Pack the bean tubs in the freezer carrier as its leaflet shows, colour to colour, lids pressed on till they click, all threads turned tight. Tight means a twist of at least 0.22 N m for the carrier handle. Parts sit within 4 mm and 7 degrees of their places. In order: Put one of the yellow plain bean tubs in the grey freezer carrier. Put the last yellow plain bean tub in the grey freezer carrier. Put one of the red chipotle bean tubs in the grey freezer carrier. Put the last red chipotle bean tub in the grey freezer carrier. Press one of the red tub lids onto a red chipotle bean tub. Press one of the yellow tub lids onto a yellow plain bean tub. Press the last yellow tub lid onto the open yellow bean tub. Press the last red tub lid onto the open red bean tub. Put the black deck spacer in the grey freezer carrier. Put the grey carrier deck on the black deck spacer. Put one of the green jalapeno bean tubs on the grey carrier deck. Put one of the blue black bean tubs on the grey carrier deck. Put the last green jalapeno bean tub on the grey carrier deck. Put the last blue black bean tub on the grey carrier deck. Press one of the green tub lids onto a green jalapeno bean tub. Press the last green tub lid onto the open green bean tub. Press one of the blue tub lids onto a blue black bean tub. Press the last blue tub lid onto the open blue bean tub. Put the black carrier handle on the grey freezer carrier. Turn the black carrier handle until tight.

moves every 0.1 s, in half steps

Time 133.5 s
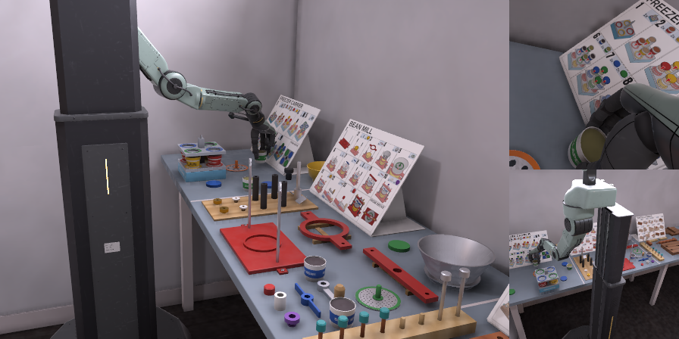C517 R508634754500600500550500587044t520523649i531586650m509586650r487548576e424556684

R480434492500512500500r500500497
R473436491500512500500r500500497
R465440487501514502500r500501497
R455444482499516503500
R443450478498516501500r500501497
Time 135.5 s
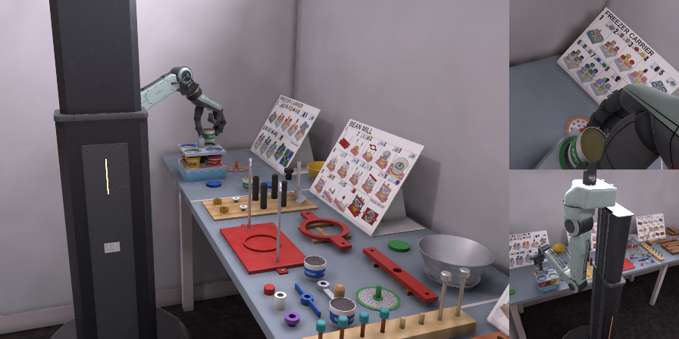C517 R455608733500600500585500552044t520522649i531585650m508585650r487551567e372577656

R504526501
R502528499
R500520500
R500510500
hold
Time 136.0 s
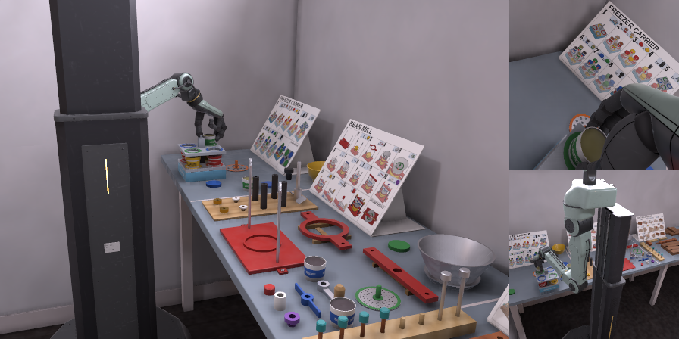C517 R455614733500600500585500552044t520523649i531585650m508585650r487551567e371577655

hold
Rt500510499i499495499m500495499r500501500
R500498500t500503500i500498500m500498500
Rt500499500i500501500m500501500r500499500
Rr500499500
Ri500501500m500501500
R500496500t500499500i500501500m500501500
R500484500t500497500i500503500m500503500
R502468499t500493500i500508500m500508500r500499504
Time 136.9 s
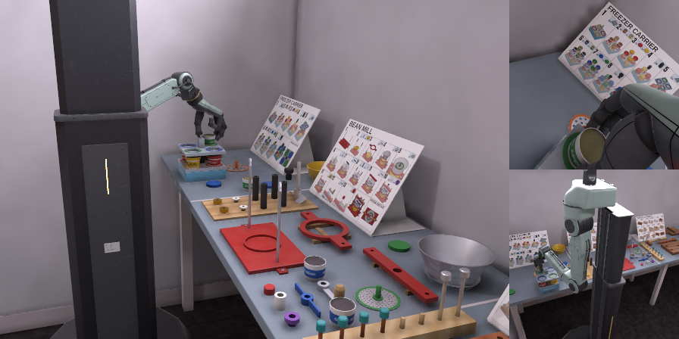C517 R455612733500600500585500552049t519519649i531588650m508588650r487550567e372577655

R509452497500498500500t500492500i500511500m500510500r500499506
R521444494498494501500t500491500i500511500m500512500r500500508
R552452490498490501500t500490500i500511500m500511500r500499507
R581464481500488500500t500490500i500510500m500511500r500499506
R595476468500488500500i500508500m500508500
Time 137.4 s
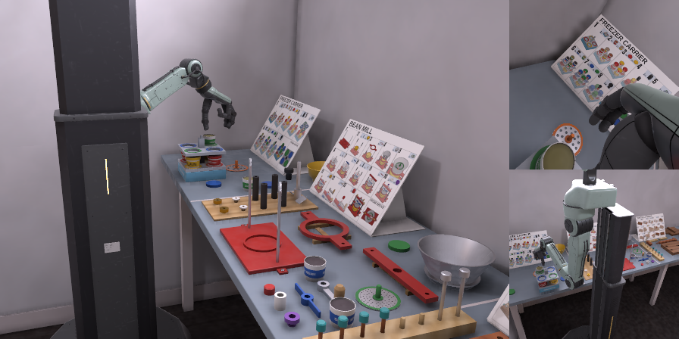C517 R466600730500600500582500558080t519505649i531605651m508605650r487549578e381576662

R594486455500488500500
R583496440500486500500t500499500r500500501
R568506424500486500500
R555514416499488498500
R543520419499490498500
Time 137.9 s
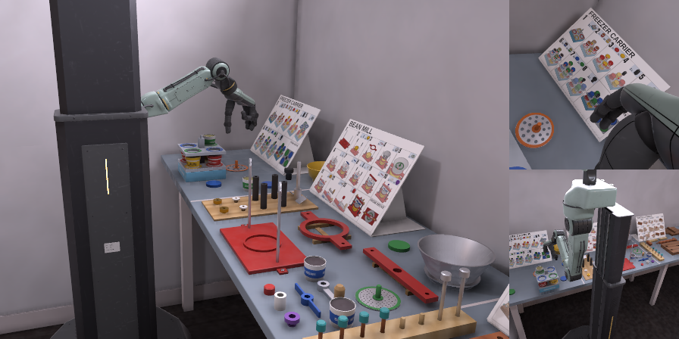C517 R487600712500600500573500568088t519502649i531609651m508609650r487548580e393574662

R529532440499492498500
R517540464500494500500
R505528485
hold
hold
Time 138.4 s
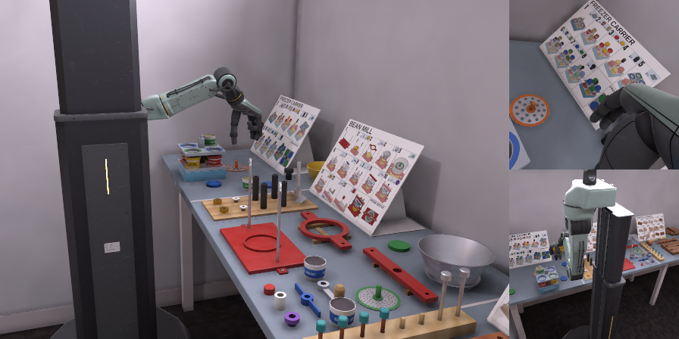C517 R492607703499600500570500571088t519502649i531609651m508609650r487548580e394574659

R500500500
hold
B496500500
B490500500
B483500500
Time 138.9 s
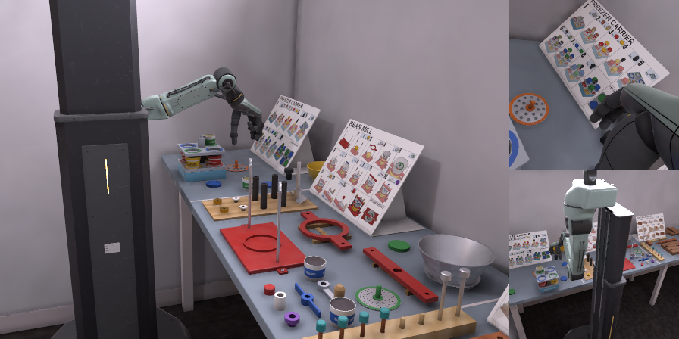C517 R492607702500600500570500571088t519502649i531609651m508609650r487548580e395574658

B475500500
B468500500
B462500500
B457500499
B452500499
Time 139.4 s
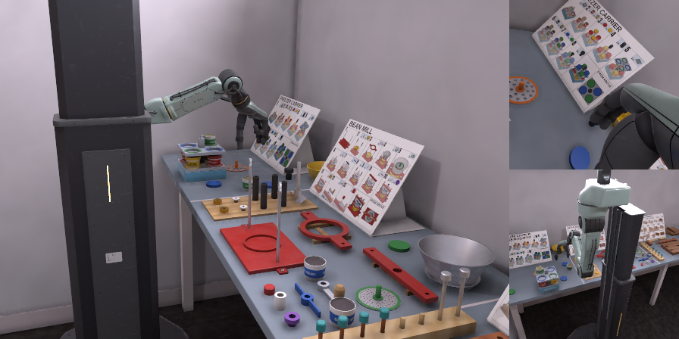C517 R499607684500600500570500571088t519502649i531609651m508609650r487548580e401574640

B447500500
B443500500
B440500499
B438500499
B437500500
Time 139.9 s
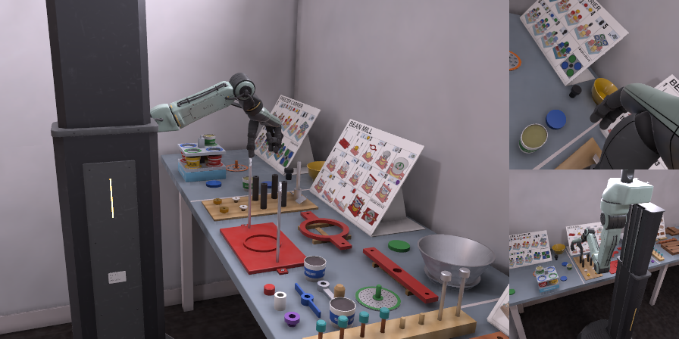C517 R510607654500600500570500571088t519502649i531609651m508609650r487548580e412574610

B437500500
B438500500
B439500499
B442500499
B445500500
